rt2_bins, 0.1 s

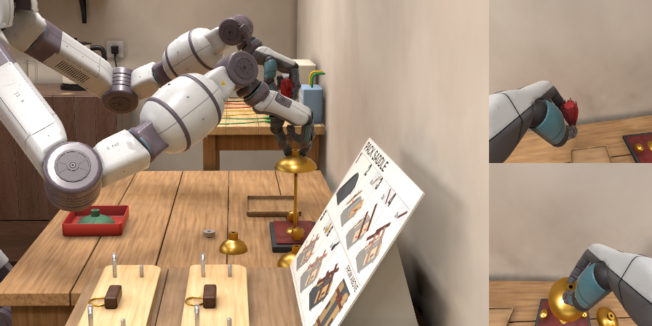R 828 -193 230, 17 37 -91, 91 -41 0, 6, tips 22 39 153, 24 76 155, 9 56 78. L 859 142 304, 4 -40 -91, -100 -9 -1, 0, tips 22 -45 152, 24 -74 154, 9 -56 78. Base. Camera 492 -1942 590, 12 97 -22, 99 -12 0

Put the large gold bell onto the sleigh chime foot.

0 128 128 127 128 128 128 255 128 128 128 128 128 128 128 128 128 128 128 128 128 128 128 255 128 128 128 128 128 128 128 128 128 128 128 128
